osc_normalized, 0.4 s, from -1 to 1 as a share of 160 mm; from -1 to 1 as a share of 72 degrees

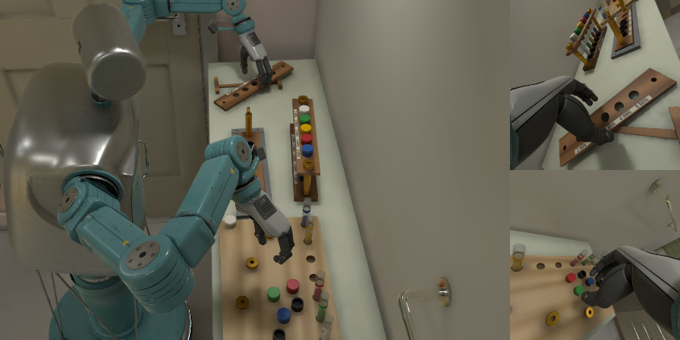R 461 -292 146, 0 0 -100, 65 -76 0, 35, tips 15 22 124, 21 72 126, 4 72 125. L 483 424 48, 0 0 -100, -61 80 0, 68, tips 15 -5 124, 21 -88 126, 5 -88 125. Base. Camera 367 -965 1066, 6 70 -72, 100 -8 0

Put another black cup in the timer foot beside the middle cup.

[0.020, -0.497, -0.244, 0.002, -0.004, -0.157, 0.27, 0.000, 0.000, 0.000, 0.000, 0.000, 0.000, 0.000, 0.000, 0.000, 0.000, 0.000, 0.000, 0.000, 0.000, 0.000, -0.40, 0.000, 0.000, 0.000, 0.000, 0.000, 0.000, 0.000, 0.000, 0.000, 0.000, 0.000, 0.000]
